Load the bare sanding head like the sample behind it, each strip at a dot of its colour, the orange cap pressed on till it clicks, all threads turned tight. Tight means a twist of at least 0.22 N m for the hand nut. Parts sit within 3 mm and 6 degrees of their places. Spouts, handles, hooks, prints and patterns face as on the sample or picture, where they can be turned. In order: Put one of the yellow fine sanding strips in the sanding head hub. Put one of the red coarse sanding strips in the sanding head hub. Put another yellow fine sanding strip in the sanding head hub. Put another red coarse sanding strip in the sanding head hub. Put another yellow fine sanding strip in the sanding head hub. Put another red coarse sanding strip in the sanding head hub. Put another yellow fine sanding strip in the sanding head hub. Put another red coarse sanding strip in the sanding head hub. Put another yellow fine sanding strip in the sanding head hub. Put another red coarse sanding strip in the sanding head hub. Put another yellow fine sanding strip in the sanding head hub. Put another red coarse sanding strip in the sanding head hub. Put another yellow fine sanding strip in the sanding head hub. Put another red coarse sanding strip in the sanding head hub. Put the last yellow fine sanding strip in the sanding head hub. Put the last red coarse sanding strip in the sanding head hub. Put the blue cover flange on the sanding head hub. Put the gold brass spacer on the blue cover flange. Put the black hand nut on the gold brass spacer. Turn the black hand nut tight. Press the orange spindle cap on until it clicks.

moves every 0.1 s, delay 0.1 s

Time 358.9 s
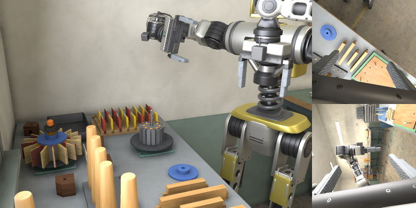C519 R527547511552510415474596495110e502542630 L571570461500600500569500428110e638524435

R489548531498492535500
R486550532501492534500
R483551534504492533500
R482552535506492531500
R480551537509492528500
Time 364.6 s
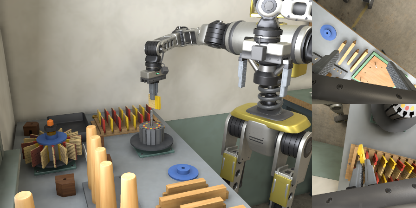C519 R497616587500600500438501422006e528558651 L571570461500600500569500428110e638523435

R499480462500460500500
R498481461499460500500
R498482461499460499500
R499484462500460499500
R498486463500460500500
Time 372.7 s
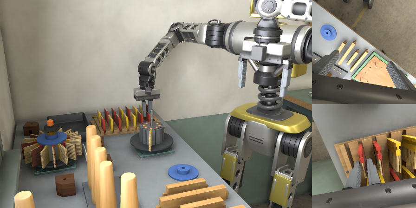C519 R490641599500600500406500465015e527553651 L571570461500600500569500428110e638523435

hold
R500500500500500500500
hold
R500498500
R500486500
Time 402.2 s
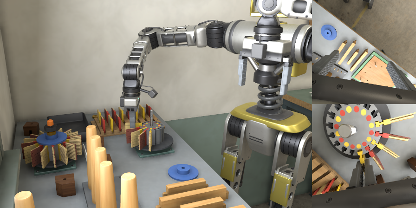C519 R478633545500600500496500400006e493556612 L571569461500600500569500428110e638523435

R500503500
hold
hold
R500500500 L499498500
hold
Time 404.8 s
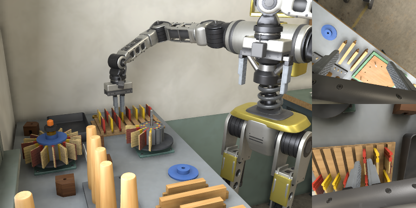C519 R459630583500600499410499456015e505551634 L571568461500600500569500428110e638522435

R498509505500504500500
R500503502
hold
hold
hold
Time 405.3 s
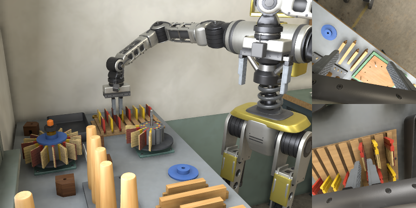C519 R458634587500600500406500466015e505551634 L571568461500600500569500428110e638522435

hold
R500502500
R500505500
R500512500
R500516500
R500513500
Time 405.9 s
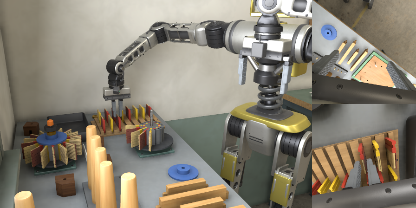C519 R458638587500600500406500466015e504551633 L571568461500600500569500428110e638522435

R500508499
R500504500
R500502501500501500485
hold
R500500500
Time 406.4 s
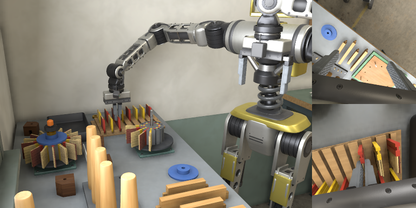C519 R457641587500600500406500466006e503553632 L571568461500600500569500428110e638522435

hold
R500498500
R500487500
R500475500
R501470498500499499500
R503470495500497499500
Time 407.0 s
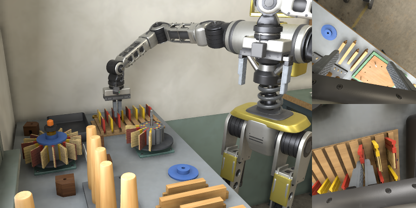C519 R458635587500600500406500466006e505551634 L571568461500600500569500428110e638522435

R509472486500491500500
R515475475500484500500
R521478465501478500500
R525481458500473500500
R527486454500471500500
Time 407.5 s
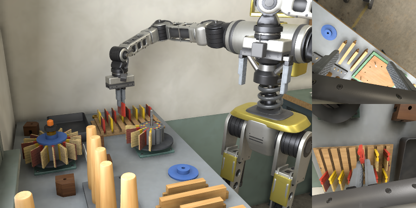C519 R464621577500600500416500446006e505550634 L571568461500600500569500428110e638522435

R527490455500471499500e484501478
R524495461500475499500
R519499469500480500500
R513505481500487500500
R506508490499494500500
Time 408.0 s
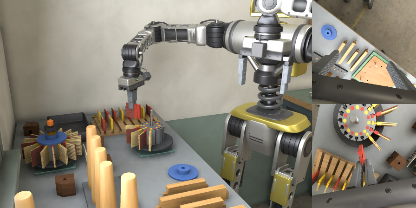C519 R478616555500600501452501412006e497551623 L571568461500600500569500428110e638522435

R502506496
hold
R500500500500500500500
hold
R500501500
R500503500
R500506500
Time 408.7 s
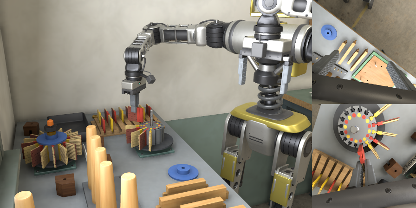C519 R479618552500600500457500410006e496552621 L571568461500600500569500428110e638522435

R500509500
R500514500
R500521500
R500526500
R500525500
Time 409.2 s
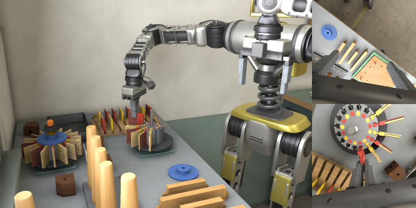C519 R479625552500600500457500410006e496554620 L571568461500600500569500428110e638522435

R500520500
R500513500
R500508500
hold
hold
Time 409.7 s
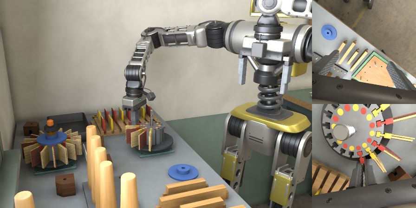C519 R479635552500600500457500410006e495556618 L571568461500600500569500428110e638522435

hold
R500500500 L500497500
hold
hold
hold
R500500500500500500510
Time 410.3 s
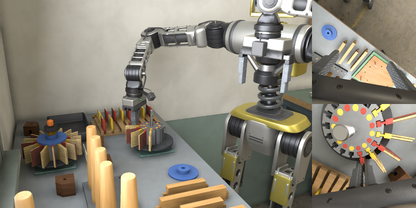C519 R480635552500600500457500410006e495556618 L571567461500600500569500428110e638522435

R500500500500500500509
hold
hold
R500496500
R499486500
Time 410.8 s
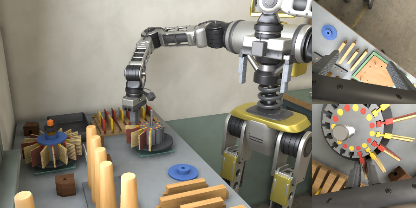C519 R480635552500600500457500410015e495556618 L571567461500600500569500428110e638522435

R497479503500501500500
R492480509500506499500
R484486518500512500500
R473493530500521500500
R464499539500527500500
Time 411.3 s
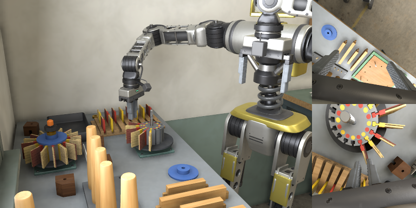C519 R476626556500600500449500414015e497553623 L571567461500600500569500428110e638522435

R460505544500530500500
R461510544501530500500
R464514540501527500500
R471515531500522500500
R482515520500514501500
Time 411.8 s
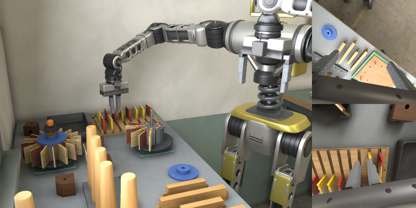C519 R455629579501600500412501453015e501552629 L571567461500600500569500428110e638522435

R491512510500507501500
R497506504
hold
R500500500
hold
R500501500
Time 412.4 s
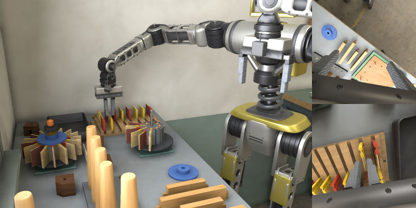C519 R450634584500600500406500466015e501553628 L571567461500600500569500428110e638522435

R500503499
R500507499
R500513500
R500516501
R500512500
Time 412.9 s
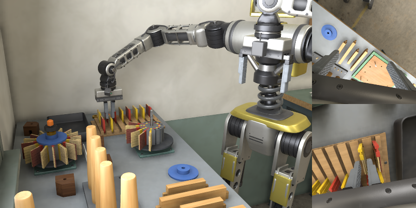C519 R450638584500600500406500465015e500554627 L571567461500600500569500428110e638522435

R500506500
R500502500
R500501500
R500500499500501500485
R500500500
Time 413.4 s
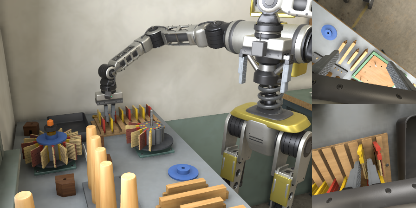C519 R450641584500600500406500466015e500555626 L571567461500600500569500428110e638522435

R500500500
hold
R500499500
R500490500
R500477500
R501470499500499500500
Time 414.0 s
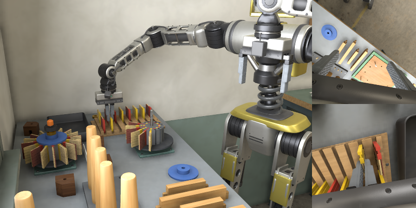C519 R450639584500600500406500466006e500555627 L571567461500600500569500428110e638522435

R504470497
R512472491501496500500
R522473482501492500500
R532477475500489500500
R538481470500488499500
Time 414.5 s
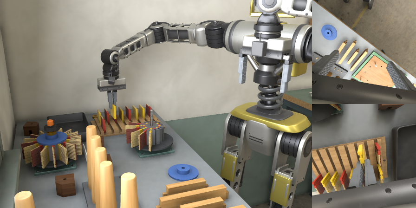C519 R455623580500600501408500460006e503551631 L571567461500600500569500428110e638522435

R541485467500487499500
R542489466500486499500
R539494469500487499500
R533499474499489500500e493499491
R522504482499492500500
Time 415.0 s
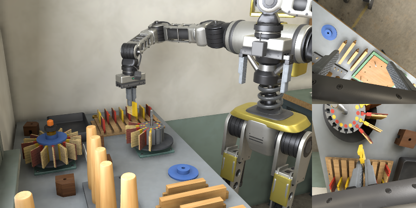C519 R477616563500600501421500439006e502551630 L571567461500600500569500428110e638522435

R512507490500496499500
R506507497
hold
R500501500
hold
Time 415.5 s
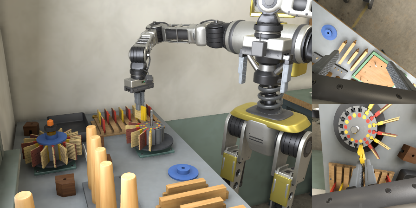C519 R484618558501600500426501433006e500551627 L571567461500600500569500428110e638522435

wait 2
R499502500
R499505500499499501500
R499510500
R500514500500500500500
R500520500
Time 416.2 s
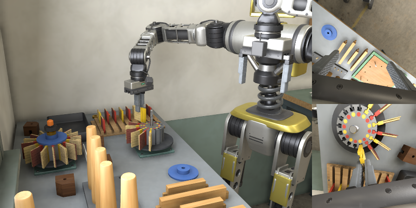C519 R483621558500600500427500432006e500552627 L571567461500600500569500428110e638522435

R499526500
R500525501
R500521501
R499514500
R499508500
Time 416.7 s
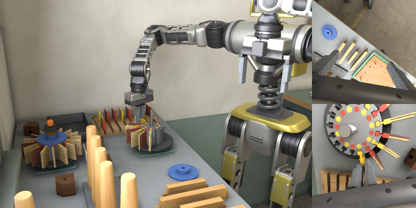C519 R484633558500600500426500432006e498554625 L571567461500600500569500428110e638522435

hold
hold
hold
R500500500 L499498500
hold
hold
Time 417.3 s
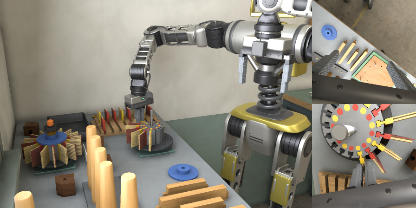C519 R484635558500600500426500432006e498555624 L571567461500600500569500428110e638522435

hold
R500500500500500500510
R500500500500500500509
hold
hold
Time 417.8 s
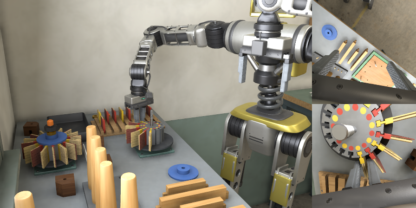C519 R484635558500600500426500432015e498555624 L571567461500600500569500428110e638522435

R500496500
R500485501
R496479503500501500500
R487480507500504500500
R475486514500507500500
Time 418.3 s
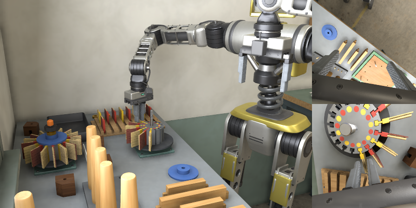C519 R483629558500600500426500433015e499554626 L571567461500600500569500428110e638522435

R461493523500510500500
R450499529500513500500 L500500500
R446505531500514500500
R447510530500514500500
R450513528500513500500
